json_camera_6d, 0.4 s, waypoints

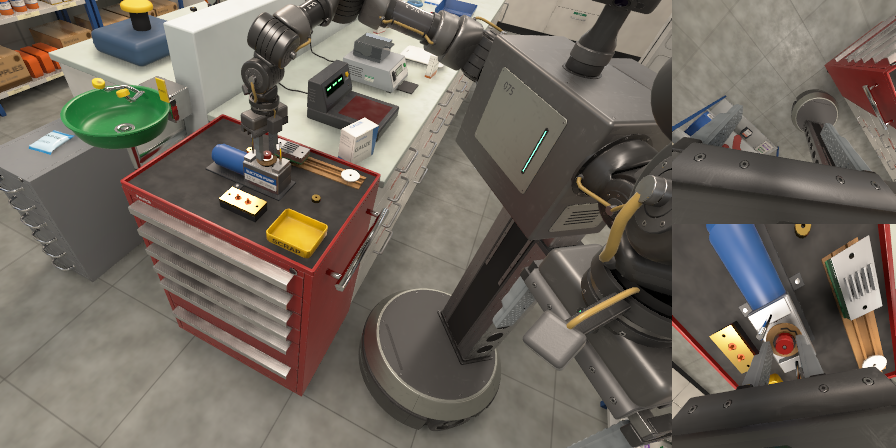R -180 -187 961, -10 69 71, 65 -50 58, 34. L 187 138 339, -10 69 72, -21 -72 66, 110. Camera 1576, 10 -69 -72
{"right": {"position": [-0.180, -0.187, 0.961], "rotation": [-0.757, -0.520, 0.396, 0.645, -0.501, 0.576], "gripper": 0.034}, "left": {"position": [0.187, 0.138, 0.339], "rotation": [-0.973, 0.085, -0.217, -0.210, -0.718, 0.663], "gripper": 0.110}}

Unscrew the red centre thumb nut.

{"right": {"position": [-0.180, -0.186, 0.961], "rotation": [0.100, -0.710, 0.698, 0.990, 0.142, 0.003], "gripper": 0.034}, "left": {"position": [0.187, 0.139, 0.339], "rotation": [-0.973, 0.084, -0.217, -0.210, -0.718, 0.663], "gripper": 0.110}}
